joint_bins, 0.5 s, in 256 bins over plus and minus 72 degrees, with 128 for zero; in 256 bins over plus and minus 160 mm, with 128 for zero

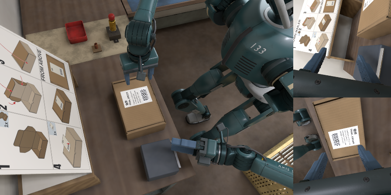R joints 122 11 -112 78 -56 83 -30, 486 -23 964, 0 1 -100, 100 -2 0, 69. L joints 88 89 -114 137 -47 -21 -145, 443 223 907, 84 -52 -12, -14 0 -99, 70. Torso joints 263. Base. Camera 622 376 1591, -19 -44 -88, -94 33 4

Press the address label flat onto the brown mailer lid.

done
